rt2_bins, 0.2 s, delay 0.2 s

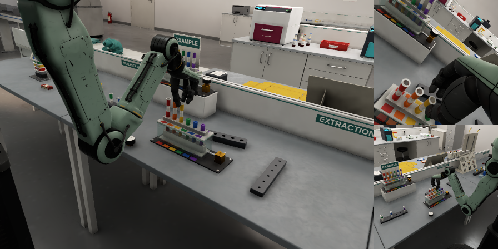R 544 119 204, 5 3 -100, 98 19 5, 25, tips 19 34 148, 31 79 150, 8 79 150, -13 49 74. Base. Camera -93 -591 587, 61 65 -45, 74 -66 5

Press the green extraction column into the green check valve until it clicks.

0 126 158 134 128 130 134 197 128 128 128 128 128 128 128 128 128 128 128 128 128 128 128
